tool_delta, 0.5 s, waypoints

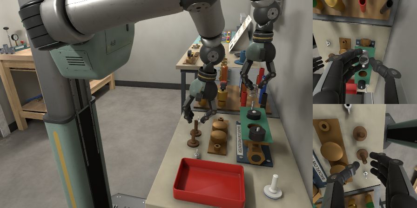R 126 399 738, -16 98 6, -94 -17 28, 26, tips 0 -22 145, 23 20 147, 0 21 147, -23 20 146. L 333 297 776, -2 100 1, 96 2 -28, 22, tips 0 18 145, 23 -14 145, 0 -22 147, -23 -13 145. Base. Camera 468, -2 42 91, 100 5 0

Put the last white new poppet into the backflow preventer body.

R556456453500495528501t500500500i500501500m500500501r500500500 L500500500500500500485t500493498i500499500m500510497r500500500 B500500500
